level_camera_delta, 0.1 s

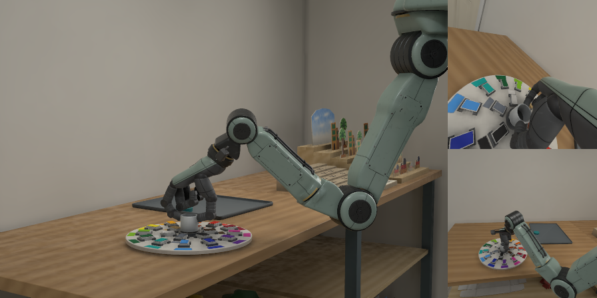R -82 319 1506, 0 100 0, -93 0 36, 21, tips 22 28 129, 23 84 130, 8 54 76, -13 51 67. Base. Camera 364, 0 10 100, 100 0 0

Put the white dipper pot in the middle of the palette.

R500504500500500500485t500505499i501494498m500500500r500500500 B500500500
